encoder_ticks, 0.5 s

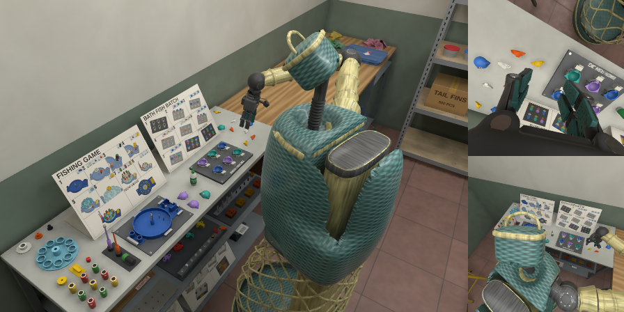R joints 112 61 70 132 -88 -77 46, 569 -214 160, 13 7 -99, -41 91 1, 60. Torso joints 622. Camera -512 903 1137, 57 -55 -61, -67 -74 3
3325,2745,2846,3555,1049,1177,2569,60,622

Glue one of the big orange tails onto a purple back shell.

3288,2807,2796,3466,1052,1138,2372,60,622
